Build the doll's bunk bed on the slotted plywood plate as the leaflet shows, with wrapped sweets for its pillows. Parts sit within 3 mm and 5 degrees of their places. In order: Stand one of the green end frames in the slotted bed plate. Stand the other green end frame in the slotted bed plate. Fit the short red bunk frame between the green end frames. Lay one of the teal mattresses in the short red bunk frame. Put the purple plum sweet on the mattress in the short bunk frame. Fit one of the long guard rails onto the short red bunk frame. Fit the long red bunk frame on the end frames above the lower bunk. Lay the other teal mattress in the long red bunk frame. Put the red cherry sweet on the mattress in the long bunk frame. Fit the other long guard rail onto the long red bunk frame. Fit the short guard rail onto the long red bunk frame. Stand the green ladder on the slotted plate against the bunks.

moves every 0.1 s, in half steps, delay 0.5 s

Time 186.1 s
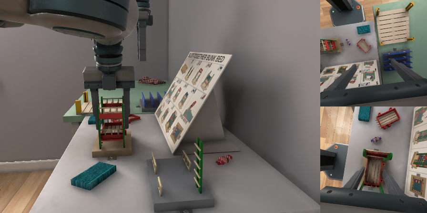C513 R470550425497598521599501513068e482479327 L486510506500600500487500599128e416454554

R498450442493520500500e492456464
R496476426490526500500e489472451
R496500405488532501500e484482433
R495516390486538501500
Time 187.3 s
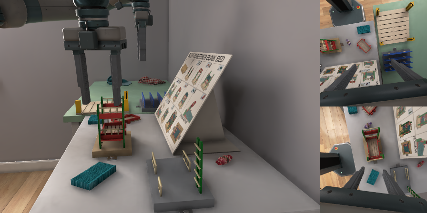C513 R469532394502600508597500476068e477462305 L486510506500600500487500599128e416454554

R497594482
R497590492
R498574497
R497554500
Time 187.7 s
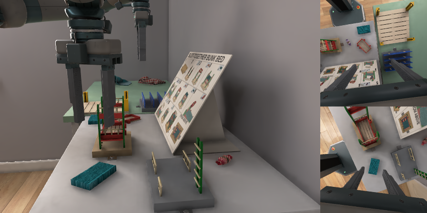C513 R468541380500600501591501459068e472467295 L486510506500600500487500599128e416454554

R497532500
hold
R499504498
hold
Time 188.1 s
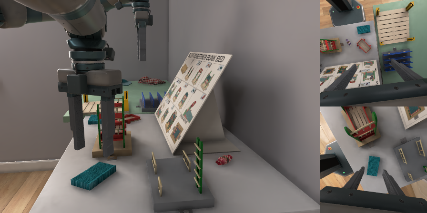C513 R468557378499600500590501457068e472476294 L486510506500600500487500599128e416453554

hold
R498514501502502499500
R498528504
R497536502
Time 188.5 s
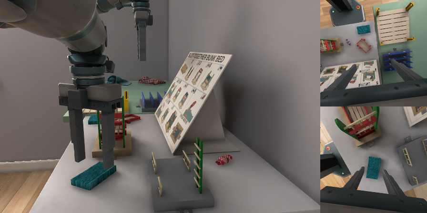C513 R468560378499600500590500457068e472479295 L486510506500600500487500599128e416453554

R497532502
R497522500
hold
hold
hold
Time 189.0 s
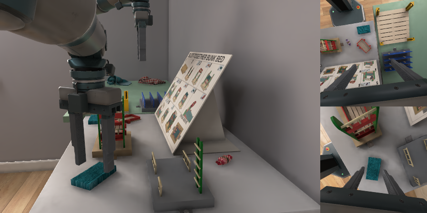C513 R468563379500600500590500456068e471481295 L486510506500600500487500599128e416453554

R497498500500500500497
hold
R497498500500500500497
R499498498500500500497
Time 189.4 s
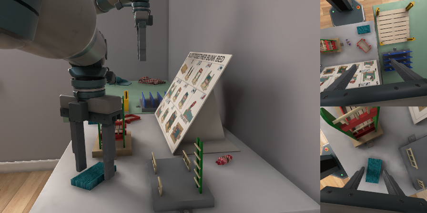C513 R468566379500600500590500456068e471483295 L486510506500600500487500599128e416453554

R499498498500500500497
R499498498500500500497
R499498498500500500497
R499500498500500500497
R499500498500500500497
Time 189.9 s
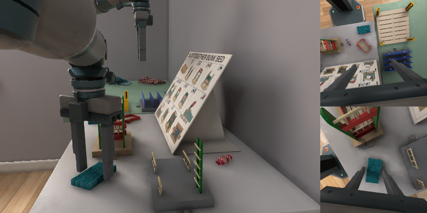C513 R468566379500600500590500456062e471483295 L486510506500600500487500599128e416453554

R499500498500500500497
R497498500500500500497
R497498500500500500497
R497498500500500500497
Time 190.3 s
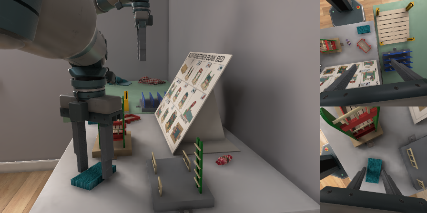C513 R468566379500600500590500456056e471483295 L486510506500600500487500599128e416453554

R499498498500500500497
hold
R499498498502500499497
R499496498
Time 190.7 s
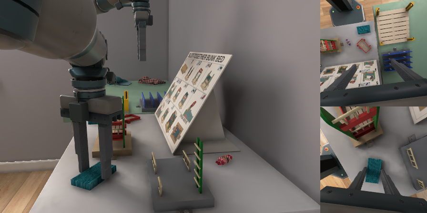C513 R468566379500600500590501456050e471483295 L486510506500600500487500599128e416453554

R499482498e502480499
R499460498e504470505
R499426498e504450499
R497398500e504436499
R497378500
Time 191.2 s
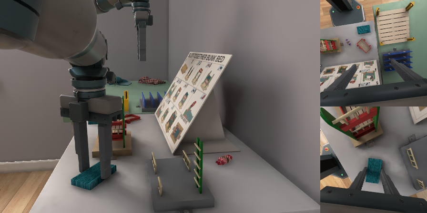C513 R468566379500600501590500456049e471483295 L486510506500600500487500599128e416453554

R497370502
R498378511498496501500
R499392523498490501500
R500410544498482501500
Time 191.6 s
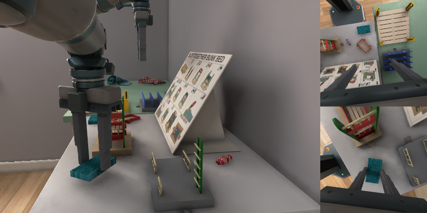C513 R468554379500600501590500456049e472477294 L486510506500600500487500599128e416453554

R501426566500474500500
R500438593500464500500e536458602
R503448614500458500500e539464620
R503452628500452500500e537464634
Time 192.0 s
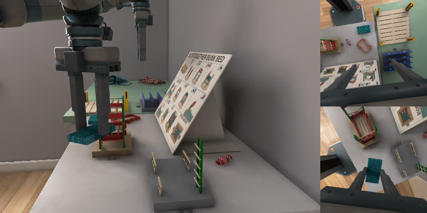C513 R468537380500600501590500457049e473464295 L486510506500600500487500599128e416453554

R501454632500452500500e531472635
R501460625502454499500
R500470613502458499500
R502492592502466499500
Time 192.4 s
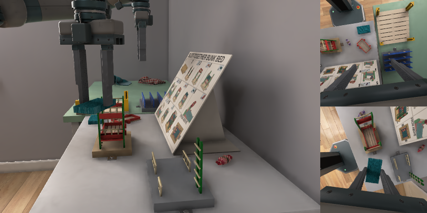C513 R469526396500600500597500477049e478457309 L486510506500600500487500599128e416453554

R500518572502474499500
R499548547502482499500
R498574528
R499598513
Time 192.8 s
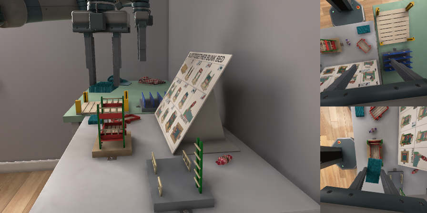C513 R470520414500600500600500499049e482453330 L486510506500600500487500599128e416453554

R498614504
R499612498
R498598497
R498572497
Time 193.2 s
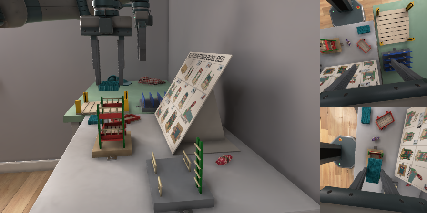C513 R470528424500600500599500512049e484457340 L486510506500600500487500599128e416453554

R496550498
R499526498
hold
R499502498
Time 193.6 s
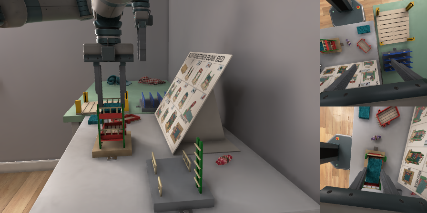C513 R470543425500600500599500512049e484469341 L486510506500600500487500599128e416453554

hold
hold
R499508498500498500500
R499516498
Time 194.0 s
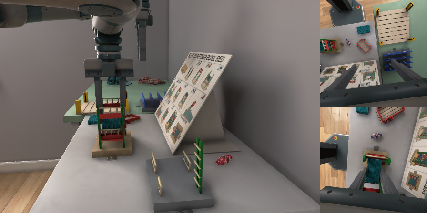C513 R470550425500600500599500512049e484473341 L486510506500600500487500599128e416453554

R499520496
R498518497
hold
R499506498500500500511
hold
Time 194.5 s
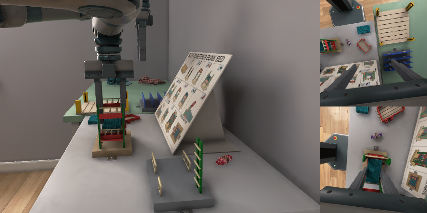C513 R470551425500600500599500513049e484474341 L486510506500600500487500599128e416453554

hold
hold
R499496498 L498498497
R499480498e501482502 L493506487500506500500
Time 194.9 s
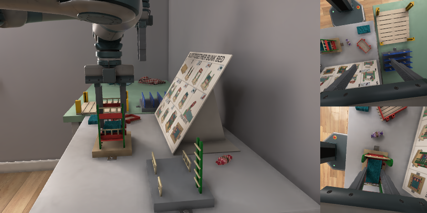C513 R470554424500600500599500513058e484475341 L486510506500600500487500599128e416453554

R499458498 L488518477500514500500
R499424498 L481536460500526500500
R498398497500500500497 L474550447500536500460
R499386496 L471562435500544500460
R502390489500500500497 L467568430500548500460
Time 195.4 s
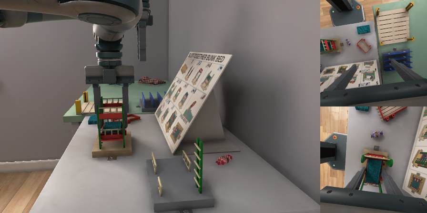C513 R470553425500600500599500513060e484475341 L486511506500600500489500599128e416453554

R509408479 L466572426500550500482
R520432463500500500497 L465572424500550500500
R535464443 L465572424500550500500
R550490422498500501497 L465572424499550498500
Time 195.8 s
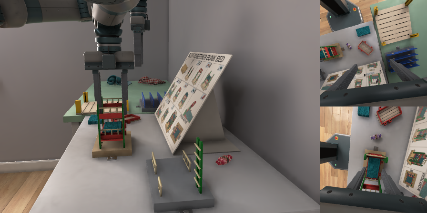C513 R470537424500600500599500513055e484466341 L482519498500600500508500600087e418456554

R562514404 L465572424499552498500
R569528391500500500497 L465572424500552500500
R574536383 L465572424500550500500
R577538381500500500497e473522391 L465574424500550500500
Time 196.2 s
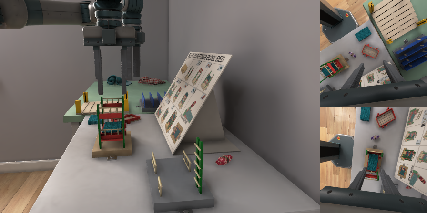C513 R473527420500600500599500513052e484459335 L477530488500600501532500595072e422462551

R577538381 L466572426498550501500
R575538385499500498497 L466570428497548500500
R566544393 L469562436498544501500e539534462
R557552408499500498497 L473554445499538498500
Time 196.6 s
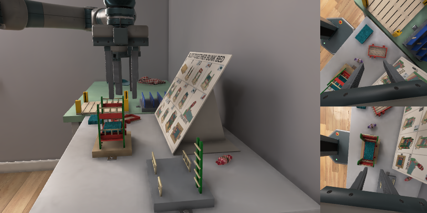C513 R485532402500600500599500513043e481462319 L471543474500600501560499580072e428468547

R541566431 L480540458500528500500
R528574453500500500497 L483530470500520500500
R514568475 L490516483500512500500
R507554490500500500497
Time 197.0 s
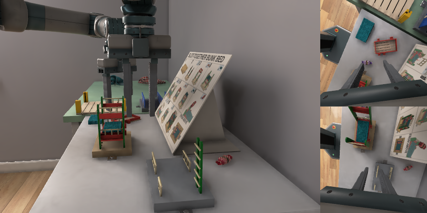C513 R497538384500600500599500513037e476465303 L466554463500600500579500561072e434475542

R500532497
R497516500499500498497
R497504500
hold
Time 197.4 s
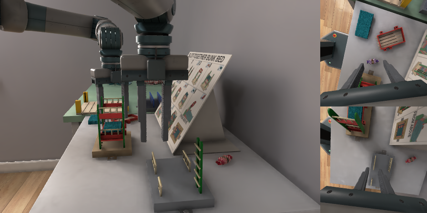C513 R502548376499600500599501513034e473471297 L464559459500600500585500552072e438478538

hold
hold
hold
R498498501
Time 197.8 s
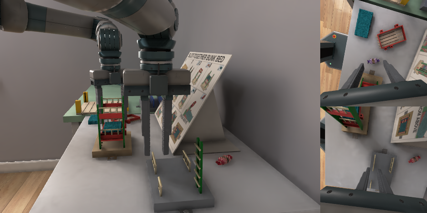C513 R502553376500600500599501513028e473474297 L464559458500600500586500551072e438478538

L497496500
R498498504
hold
R498498501
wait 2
L498512501
L497526502499502498500
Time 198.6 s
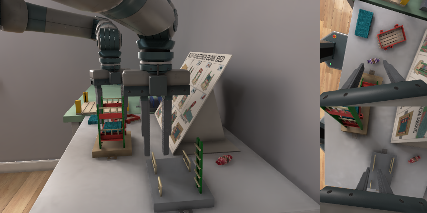C513 R502553376500600500599500513028e473474297 L464559458500600500586500551072e438478538

L495538504
L495542504
L497534502
L497526500
L499514498500500500500
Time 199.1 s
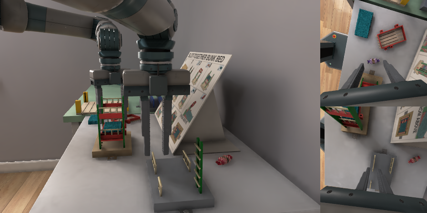C513 R502553376500600500599500513028e473474297 L464561458500600500586500551072e438479538

hold
hold
hold
L497498500500500500497
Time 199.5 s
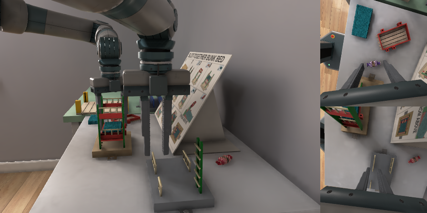C513 R502553376500600500599500513028e473474297 L464567459500600500586500551072e437483538

hold
hold
L498498501500500500497
hold
L498498501500500500497
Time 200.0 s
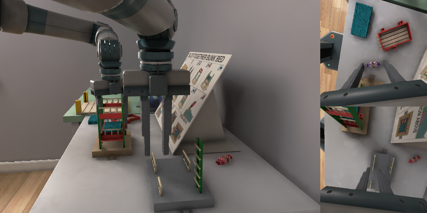C513 R502553376500600500599500513028e473474297 L464568459500600500586500551072e437483538

hold
L499498498500500500497
hold
L499500498500500500497
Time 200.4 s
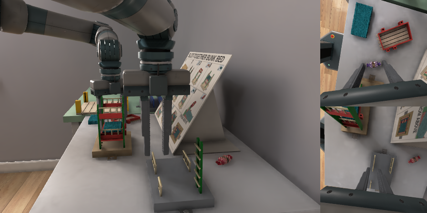C513 R502553376500600500599500513028e473474297 L464568459500600500586500551066e437483538

hold
L497500500500500500497
hold
L497498500500500500497
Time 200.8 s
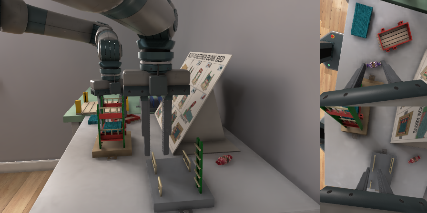C513 R502553376500600500599500513028e473474297 L464568459500600500586500551060e437483538

hold
hold
L498488501
L498470501
